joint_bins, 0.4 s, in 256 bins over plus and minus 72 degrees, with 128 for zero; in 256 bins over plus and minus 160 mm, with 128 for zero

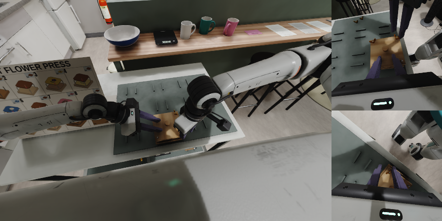R joints 89 40 -104 134 -101 80 -116, 296 -132 77, 0 -1 -100, -50 86 -1, 38. L joints 69 44 -93 119 -100 42 -18, 354 -17 76, 0 -67 -75, -100 -1 0, 38. Torso joints 377. Base. Head -10 57. Camera 137 -13 532, 53 -10 -84, -18 -98 0

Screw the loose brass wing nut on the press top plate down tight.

128 125 130 116 132 128 119 75 128 128 128 128 128 128 128 76 128 128 128 128 128 128
